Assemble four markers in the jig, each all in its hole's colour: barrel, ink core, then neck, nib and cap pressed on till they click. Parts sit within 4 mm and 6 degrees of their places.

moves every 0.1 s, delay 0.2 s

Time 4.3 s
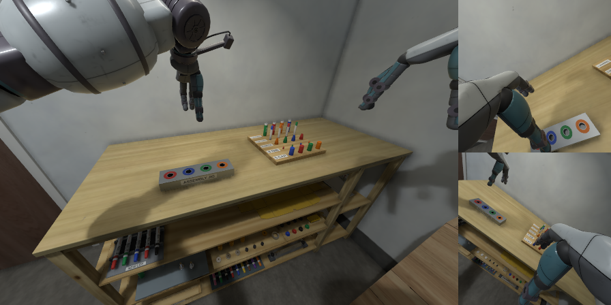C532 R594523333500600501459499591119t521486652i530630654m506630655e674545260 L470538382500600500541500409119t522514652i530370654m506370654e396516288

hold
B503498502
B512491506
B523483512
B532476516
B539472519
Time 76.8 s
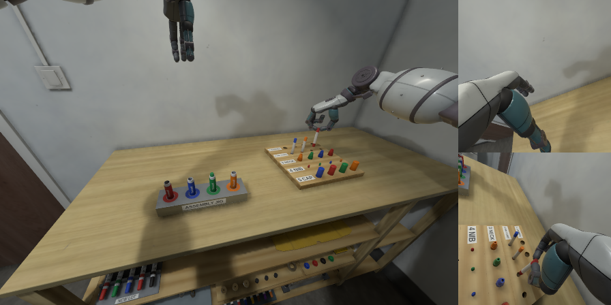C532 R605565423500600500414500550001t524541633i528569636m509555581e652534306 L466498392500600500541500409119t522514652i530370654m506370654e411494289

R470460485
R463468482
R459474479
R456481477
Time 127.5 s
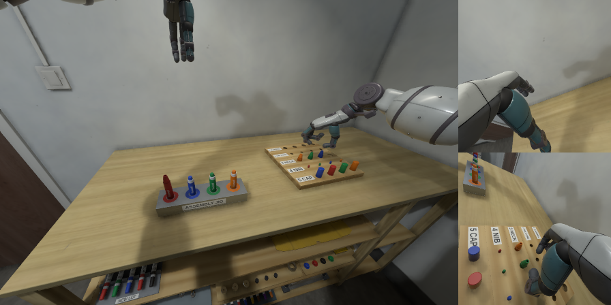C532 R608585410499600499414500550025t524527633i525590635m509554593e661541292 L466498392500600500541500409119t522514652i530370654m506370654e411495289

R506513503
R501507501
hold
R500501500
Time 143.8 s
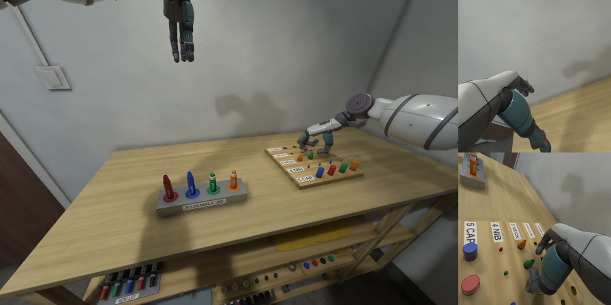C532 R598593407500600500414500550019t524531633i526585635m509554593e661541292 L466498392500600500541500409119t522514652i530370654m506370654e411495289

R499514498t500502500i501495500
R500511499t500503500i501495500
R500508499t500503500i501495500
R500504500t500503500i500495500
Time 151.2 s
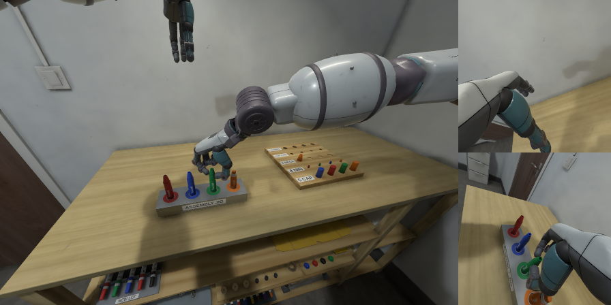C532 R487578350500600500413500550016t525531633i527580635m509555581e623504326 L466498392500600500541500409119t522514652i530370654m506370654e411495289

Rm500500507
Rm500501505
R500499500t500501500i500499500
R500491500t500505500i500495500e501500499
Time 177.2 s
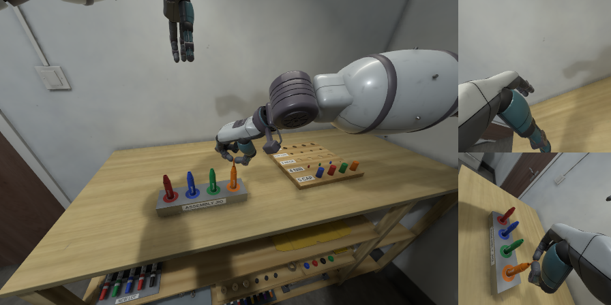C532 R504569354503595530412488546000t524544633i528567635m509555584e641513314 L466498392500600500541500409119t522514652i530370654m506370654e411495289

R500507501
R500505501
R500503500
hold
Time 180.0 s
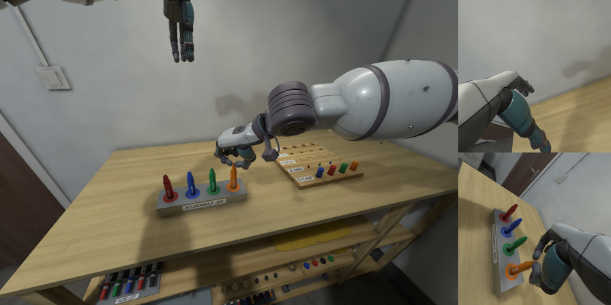C532 R504571355503595530412488546003t522540633i528571636m509555579e641514314 L466498392500600500541500409119t522514652i530370654m506370654e411495289

R526483510t501497500m499500507
R540495515500499500500t501500500m499500506
R548506519m500500504
R550510520499498499500t500501500m500500502
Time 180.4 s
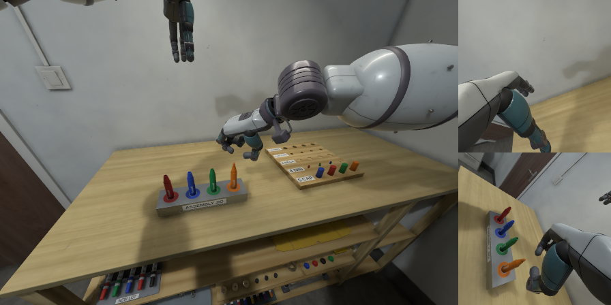C532 R515563359502595530412488546017t524532633i526584635m508554591e650520307 L466498392500600500542500409119t522514652i530370654m506370654e411495289

R550511520499498499500
R549511520500498499500
R549512519500498499500
R550512519500498499500
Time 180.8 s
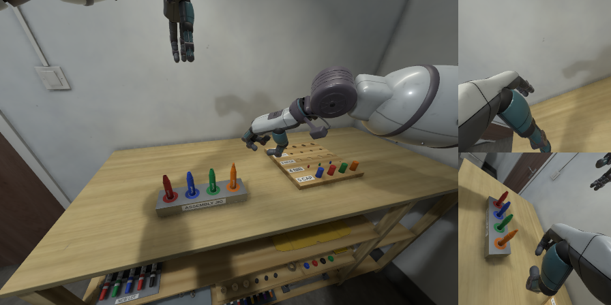C532 R534567366502596530411488544016t524532633i526584635m508554592e661538293 L466498392500600500541500409119t522514652i530370654m506370654e410495289

R551511520500497499500e511530475
R550511520499497498500e510523477
R550511520499497498500e507519481
R549511520500498499500
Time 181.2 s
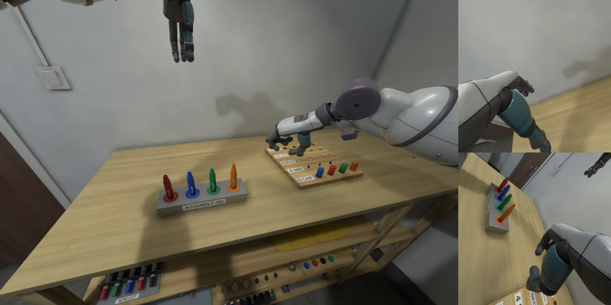C532 R556572375501596530409489540016t524533633i526584635m508554593e666552281 L466498392500600500541500409119t522514652i530370654m506370654e410495289

R550512520500498499500
R550511520500498499500
R550511520500498498500
R550511520500498498500
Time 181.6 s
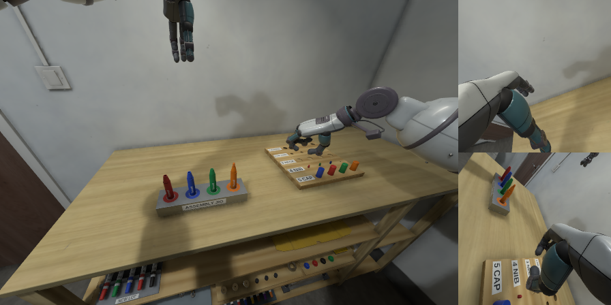C532 R578577383501596529407490536016t524533633i526584635m508554593e668560274 L466498392500600500541500409119t522514652i530370654m506370654e411494289

R550512520499498499500e501503496
R549512520e501500497
R547513518500499499500e501500497
R542514516
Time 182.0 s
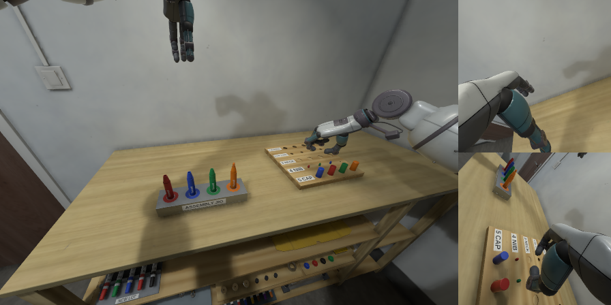C532 R600582391500596528406491533016t524533633i526584635m508554593e668562272 L466498392500600500541500409119t522514652i530370654m506370654e411495289

R529517511
R515517506
R505512503
R501507501
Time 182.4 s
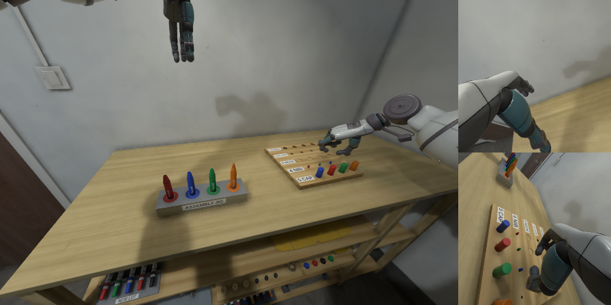C532 R615589397500596529406491532016t524533633i526584635m508554593e668563272 L466498392500600500541500409119t522514652i530370654m506370654e410495289

R500503500
hold
R499500500
hold
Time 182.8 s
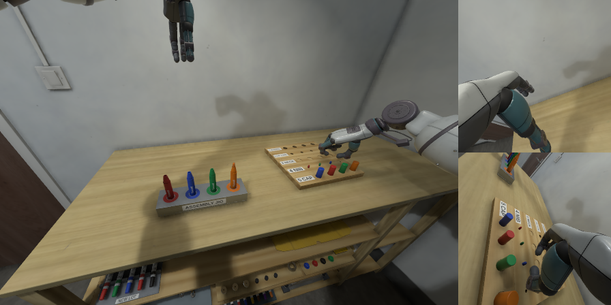C532 R616591398501596529406491532016t524533633i526584635m508554593e668563272 L466498392500600500541500409119t522514652i530370654m506370654e411495289

hold
hold
R500502498t500503500i500496500
R499505497t500505500i500495500
R498508497i500495500
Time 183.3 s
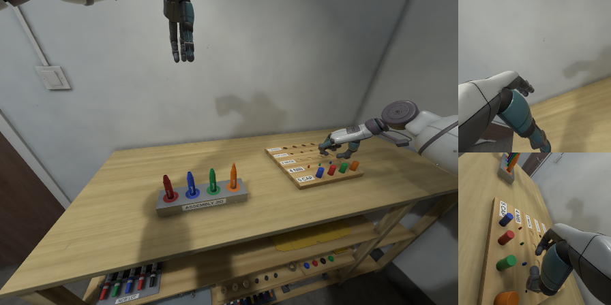C532 R616592397501596529406492532015t524533633i526583636m508554593e669564271 L466498392500600500541500409119t522514652i530370654m506370654e411495289

R498511497i500495500
R499513497i501495500
R500512498t500502500i501495500
R500510499t500502500i501495500
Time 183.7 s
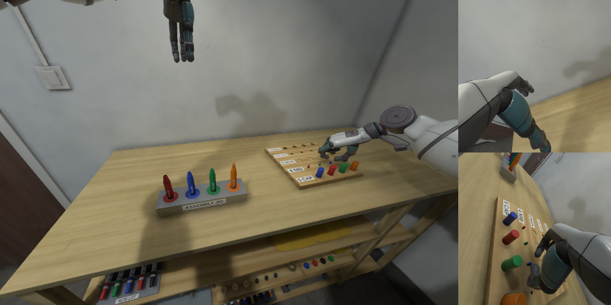C532 R615597396501596529406492532006t524538633i527575636m508554593e669565270 L466498392500600500541500409119t522514652i530370654m506370654e411495289

R500507500t500504500i500495500
R500504500t500504500i500495500
Rt500504500i500495500
Rt500504500i501495500
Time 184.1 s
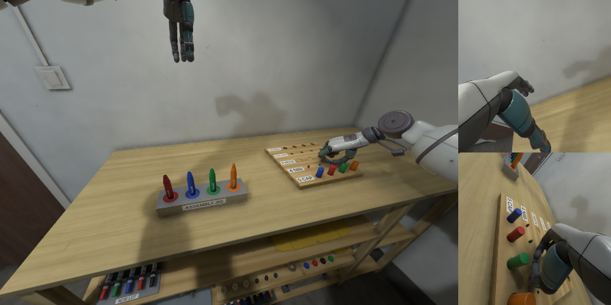C532 R615599396501596529406491532000t524541634i527570636m508554593e669566269 L466498392500600500541500409119t522514652i530370654m506370654e411495289

Rt500505500
Rt500501499i500499499
Rt501503497i501497497m500500497
Ri501496497m500499496
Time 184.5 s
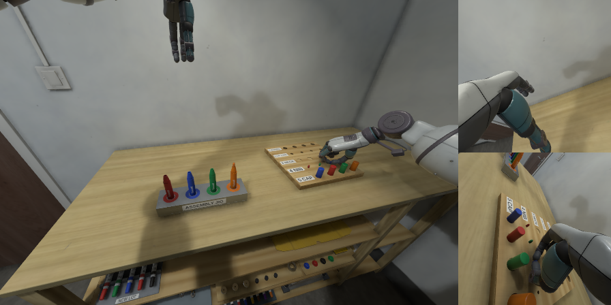C532 R615599396501596529406491532000t524544634i528567636m508554593e669566269 L466498392500600500541500409119t522514652i530370654m506370654e411495289

Rt501503499i501497499m500500496
Rt501502500i500498500m500500496
Rm500500496
R500499500m500500497
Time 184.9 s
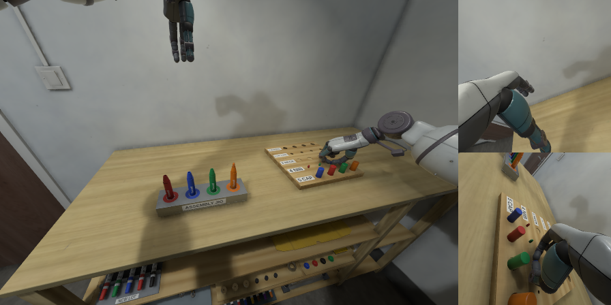C532 R615599396501596529406491532000t524544633i528567635m508554588e669566269 L466498392500600500541500409119t522514652i530370654m506370654e411495289

R500494500
R499487500
R496476499
R491468497e500492505
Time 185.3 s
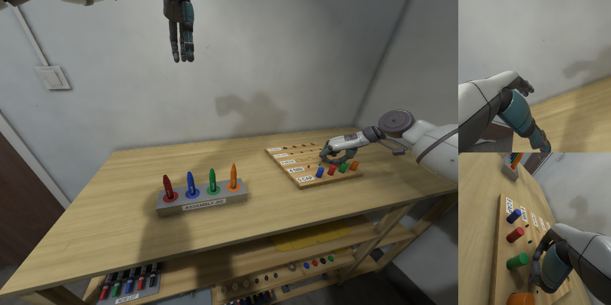C532 R615595396501596529406491532000t524544634i528567636m508554585e669566269 L466498392500600500541500409119t522514652i530370654m506370654e411495289

R476469492e500490506
R462475488500501500500e500491505
R453482485
R450487484500501500500
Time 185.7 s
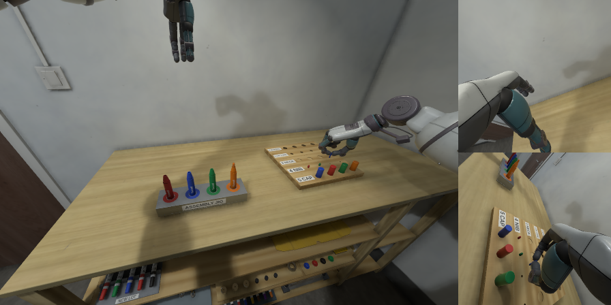C532 R605584393501596529406492533000t524544634i528567636m508554585e669563271 L466498392500600500541500409119t522514652i530370654m506370654e411495289

R449489484500501501500
R449489483500501501500i500497498
R449489483500501501500t500503498m500501499
R449489483500502501500
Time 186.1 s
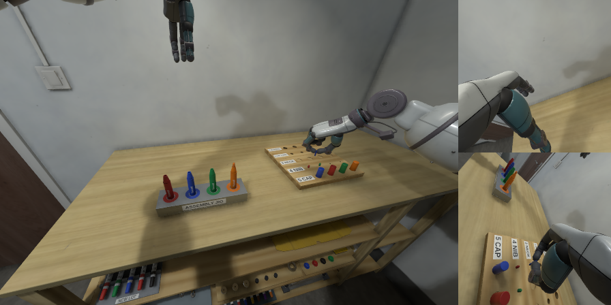C532 R581578385502596529407492535000t524544634i528567635m508554585e668559275 L466498392500600499541500409119t522514652i530370654m506370654e411494289

R449488484500502501500m500500499
R449489483500502501500t501504499m500500498
R449489483500502502500i501496498m500500497
R449489483500502502500m500501497
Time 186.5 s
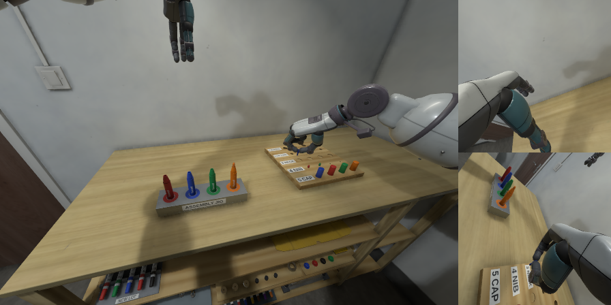C532 R561574379503596529408491538000t524544633i528567635m508555583e666551282 L466498392500600499542500409119t522514652i530370654m506370654e411495289

R449488484501502501500t501505498m500501497
R449489484501502501500
R449489483500502501500
R449489483500502501500e478464530
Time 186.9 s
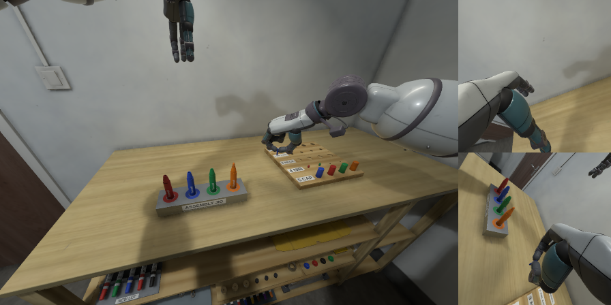C532 R539569372503596529409490541000t524544633i528566635m508556579e660537294 L466498392500600500541500409119t522514652i530370654m506370654e411495289

R449488484
R449490484500501501500
R450488484501502501500
R449489483501502501500e464461528
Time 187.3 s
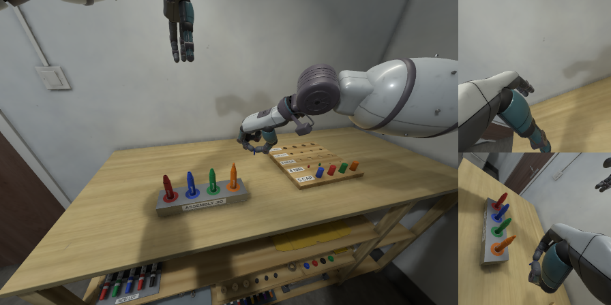C532 R517564365503596529411490543000t524544633i528566635m508556579e649520307 L466498392500600499542500409119t522514652i530370654m506370654e411495289

R449489483e459464528
R449489484500501501500e456464526
R449489484e453466524
R450491484500501501500t501503499i500497499
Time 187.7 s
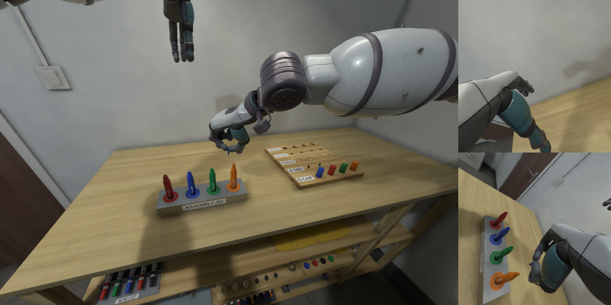C532 R494559357503595530412489546000t524544633i528566635m508556579e630503319 L466498392500600499542500409119t522514652i530370654m506370654e411494289

R454498485m500499502
R461505487t501502499i500498499m500499503
R476513492t501503499m500499503
R490517497t501502499m500500503e488505509
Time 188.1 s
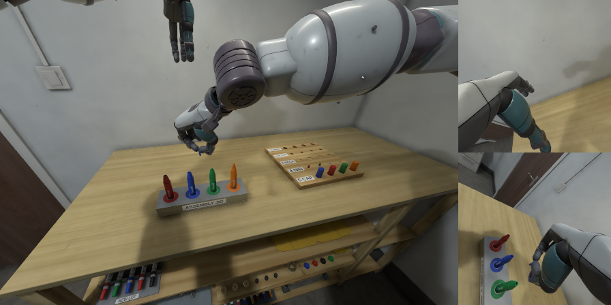C532 R474558351503595530412489547000t524544633i528567636m508555581e610490328 L466498392500600499542500409119t522514652i530370654m506370654e411495289

R498514499t501503499e497510507
R501508500m500500502e500506503
hold
hold
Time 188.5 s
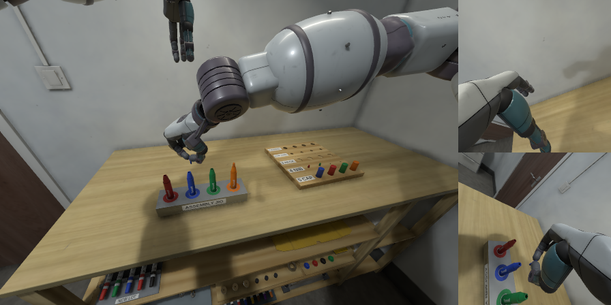C532 R471564350503595530412488547000t525544634i527567636m508555584e606492330 L466498392500600500541500409119t522514652i530370654m506370654e410494289

hold
hold
hold
hold
hold
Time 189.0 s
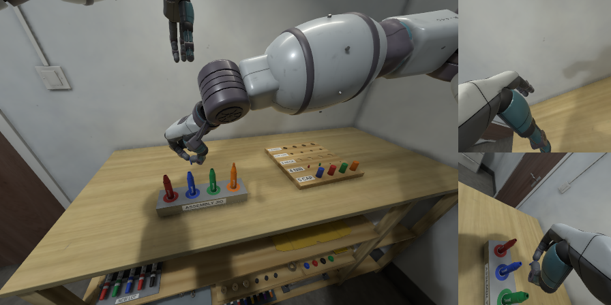C532 R472564350503595530412488546000t525544634i527567636m508555584e607492331 L466498392500600500541500409119t522514652i530370654m506370654e411495289

R498502497
R497504495
R497506494
R497507493
R498507495
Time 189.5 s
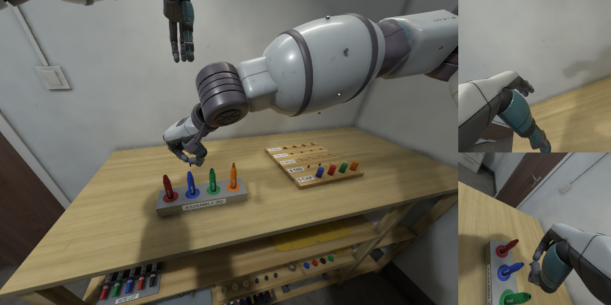C532 R471565348503595530412488546000t525544634i527567636m508555584e605492331 L466498392500600500541500409119t522514652i530370654m506370654e411495289

R498506497
R499506499
R500507499
R500508500
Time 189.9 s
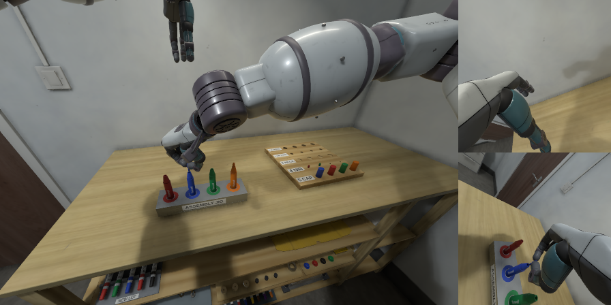C532 R470569347503595530412488546000t525544634i527567636m508555584e604492332 L466498392500600500541500409119t522514652i530370654m506370654e411495289

R500508500
R500507501
R500506501
hold
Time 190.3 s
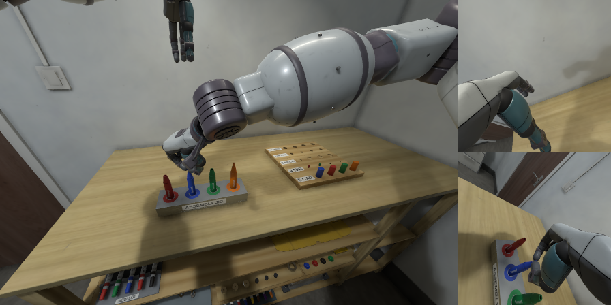C532 R470571347503595530412488546000t525544634i527567636m508555584e603494333 L466498392500600500541500409119t522514652i530370654m506370654e411494289

hold
hold
Rt501504498i501496498
R500502500t501508496i502493496
R500504500t501512494i502488494m500500499
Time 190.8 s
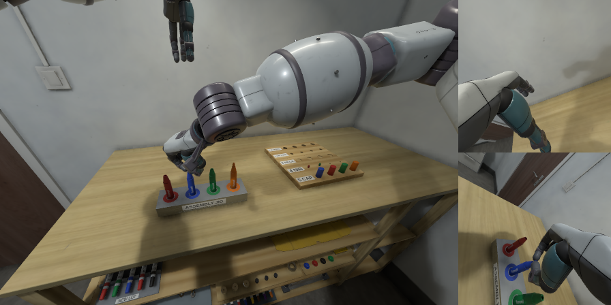C532 R470572347503595530412488546000t525544633i528567635m508555584e603494333 L466498392500600500541500409119t522514652i530370654m506370654e411495289

R500505500t502515493i503486492m500501497
R500507500i503486492m500500496
R500508500m500500497
R501509501m500500497
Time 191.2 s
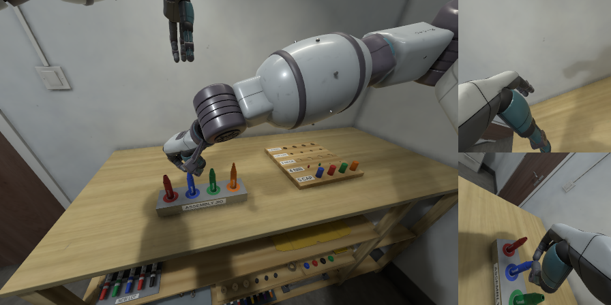C532 R470573347502595530412488546000t524545633i528567635m509555582e603494334 L466498392500600500541500409119t522514652i530370654m506370654e411495289

hold
hold
R500508501
hold
hold
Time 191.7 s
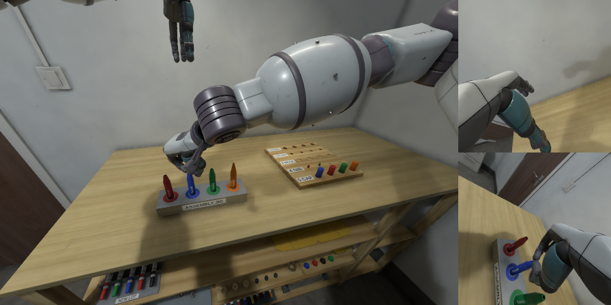C532 R469573347502595530412488546000t524545633i528567635m509555579e603494334 L466498392500600500541500409119t522514652i530370654m506370654e410495289

R501503501t502511495i502489494
R501499501t501504498i501496498
R500499501t500499500i500501500
hold
Rt500499500i500501500
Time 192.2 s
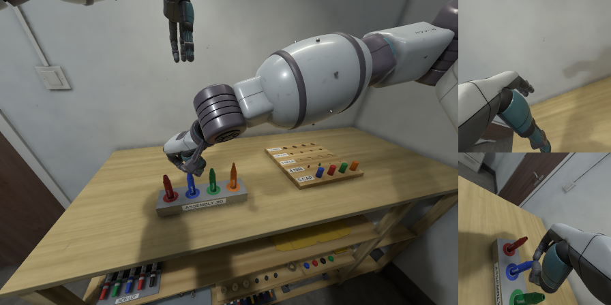C532 R470572347503595530412488546000t524544633i528567635m509555579e603494333 L466498392500600500541500409119t522514652i530370654m506370654e411494289

R500499500t500499500i500501500
R500494500t500497500i499503500e502501500
R501487501t501493500i499510500m500499504
R504478502t501490500i499512500m500499508
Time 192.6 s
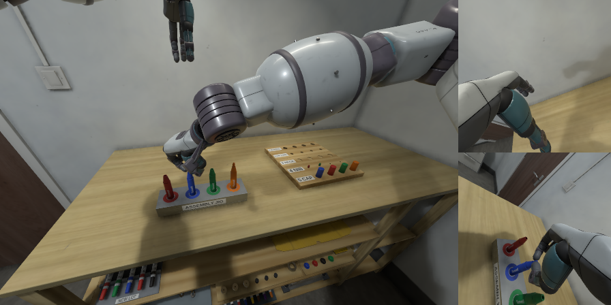C532 R470571347503595530412488546000t523542633i527569635m509555579e603494333 L466498392500600500541500409119t522514652i530370654m506370654e411495289

R510471504t501490502i499511500m500498509
R524476508t500495500m500500508
R538486513500499500500t500499500m500501506e544514481
R547498517t500501499e551527480
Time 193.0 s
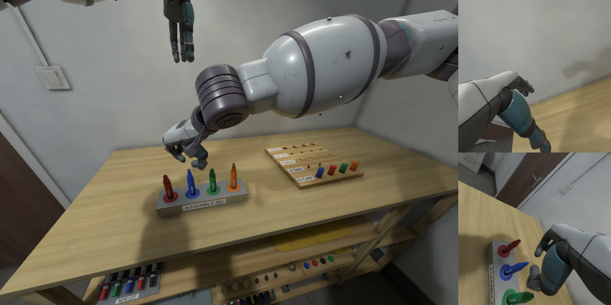C532 R475562349503595530412488546016t524531634i526582635m509553589e611492328 L466498392500600500542500409119t522514652i530370654m506370654e411495289

R550507519500498500500t500501500e551535479
R550511519499497499500m500500501
R549511518499497499500
R549511517500497499500
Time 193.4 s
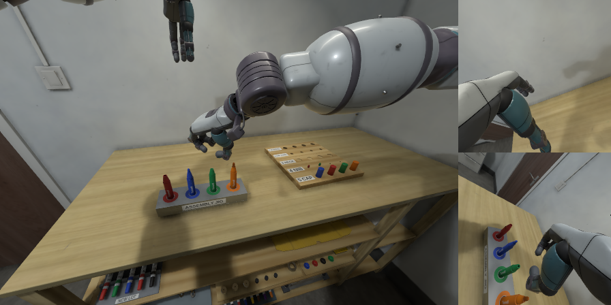C532 R493562355502595530411488544016t524532633i526583635m509554592e633505318 L466498392500600500541500409119t522514652i530370654m506370654e410494289

R550510518500497499500
R550510518500497499500
R550511518499497499500
R550511519499497499500
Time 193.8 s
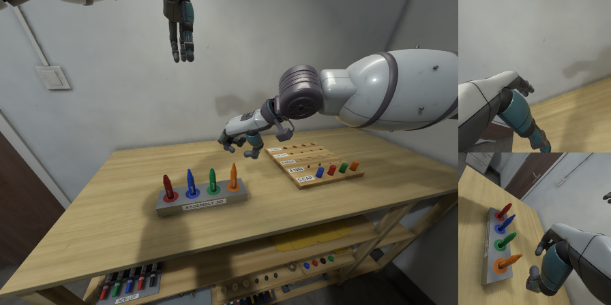C532 R515567363501595530409489540016t524533633i526583635m509554593e651522305 L466498392500600500541500409119t522514652i530370654m506370654e411495289

R549511518500496499500
R549510518500496499500
R550511519500497499500
R550511519500497499500
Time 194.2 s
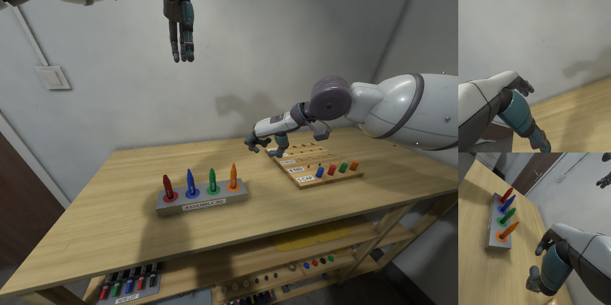C532 R539572372500596530406489534016t524533633i526583635m509554593e661539292 L466498392500600500541500409119t522514652i530370654m506370654e411495289

R550511518500496498500e510524479
R550511518499497498500e508519481
R550511518499497499500e506518483
R549510519500497499500e505516485
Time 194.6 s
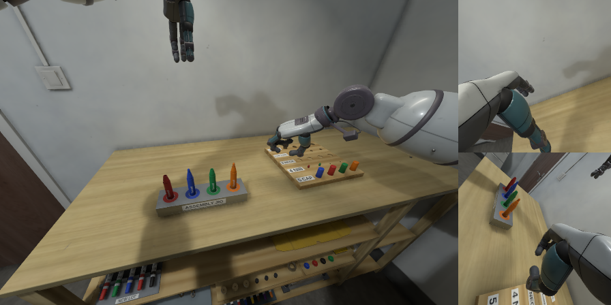C532 R558576378499596529405490529016t524533633i526583635m509554593e666551282 L466498392500600500541500409119t522514652i530370654m506370654e411495289

R549511519500498499500e503512489
R550511518500499499500e503511489
R549511518500499499500
R547512517500499499500
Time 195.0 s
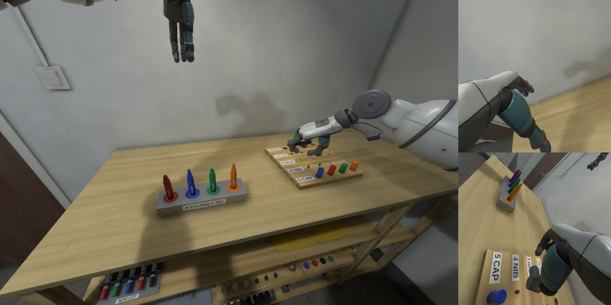C532 R580581386498596529404490525016t524533633i526583635m509554593e668558276 L466498392500600500541500409119t522514652i530370654m506370654e411495289

R541514515
R528516511
R515517506
R505512502
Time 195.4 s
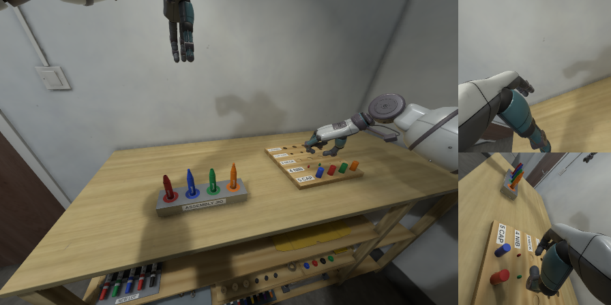C532 R600588393498596529403491524016t524533633i526583635m509554593e668561274 L466498392500600500541500409119t522514652i530370654m506370654e410495289

R500507500500500499500
hold
hold
R500500500
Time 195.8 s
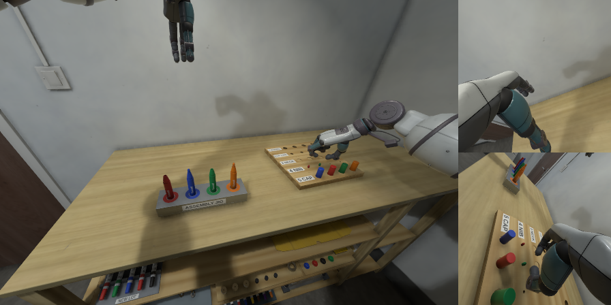C532 R602591394499596529403491524016t524533633i526583635m509554593e668561274 L466498392500600500541500409119t522514652i530370654m506370654e411495289

hold
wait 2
R500502499t500503500i500496500
R500505498t500505500i500495500
R499509497i500495500
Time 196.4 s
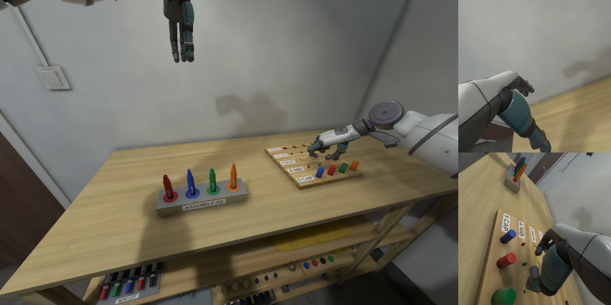C532 R602592394499596529403492524015t524533633i526582635m509554593e668562273 L466498392500600500541500409119t522514652i530370654m506370654e411495289

R499511496t500503500i501495500
R500513497i501495500
R500513498t500502500i501495500e501500497
R500510499t500502500i501495500
